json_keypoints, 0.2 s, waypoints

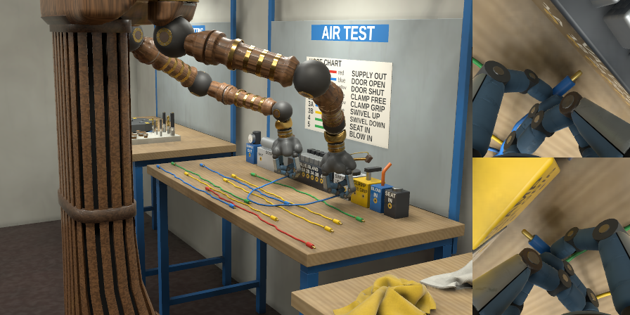R 698 -298 29, 15 0 -99, -99 -3 -15, 0, tips 0 35 115, 12 1 157, 0 -7 139, -12 0 157. L 696 41 28, 16 0 -99, 99 1 16, 0, tips 0 -35 115, 12 0 157, 0 7 139, -11 0 157. Base. Camera -643 -2087 628, 45 87 -20, 89 -46 0
{"right": {"points": [680.0, -299.0, 147.9, 708.3, -298.1, 30.8, 688.6, -298.7, 27.8], "thumb": [0.0, 34.6, 114.6], "index": [11.6, 0.7, 157.0], "middle": [0.0, -7.0, 139.2], "ring": [-12.4, 0.4, 157.0]}, "left": {"points": [677.2, 41.0, 146.9, 705.9, 41.0, 29.9, 686.1, 40.7, 26.8], "thumb": [0.0, -34.5, 115.1], "index": [11.5, 0.1, 156.8], "middle": [-0.1, 6.7, 139.4], "ring": [-11.4, 0.1, 156.6]}, "base": [0.0, 0.0, 0.000]}

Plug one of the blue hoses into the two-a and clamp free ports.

{"right": {"points": [696.3, -298.5, 143.1, 724.6, -298.0, 26.0, 704.8, -298.6, 22.9], "thumb": [0.0, 34.3, 120.5], "index": [7.6, 0.7, 154.0], "middle": [0.0, -10.5, 133.7], "ring": [-8.4, 0.4, 154.0]}, "left": {"points": [692.3, 41.2, 143.5, 721.0, 40.8, 26.6, 701.2, 40.6, 23.5], "thumb": [0.0, -33.6, 118.2], "index": [5.4, 0.2, 152.6], "middle": [-0.1, 11.0, 133.2], "ring": [-6.4, 0.1, 152.6]}, "base": [0.7, -0.3, 0.001]}
